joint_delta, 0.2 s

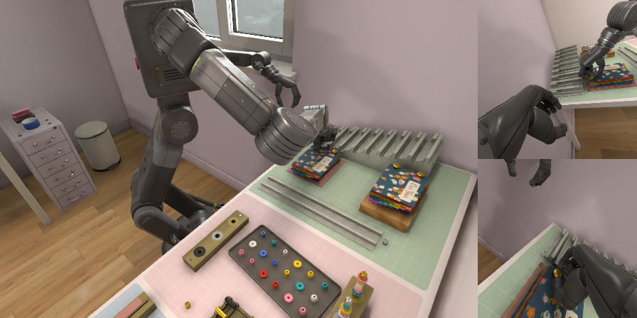R joints 42 49 -73 97 45 -34 18, 453 -175 39, 4 3 -100, 79 61 5, 6, tips 14 32 106, 18 62 108, 7 45 63, -10 42 56, -22 42 51. L joints 32 39 -55 103 57 -41 14, 432 56 112, -6 -37 -93, -80 58 -18, 31, tips 15 -24 124, 21 -70 125, 4 -69 125, -12 -70 122, -28 -72 109. Torso joints 393. Base. Camera -50 -902 644, 20 77 -60, 95 -30 -7

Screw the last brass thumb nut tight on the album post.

R474493527510441476565494t506509496i501490495m500500500r500500500l500500500 Li500500500m500500500l500500500 B500500500
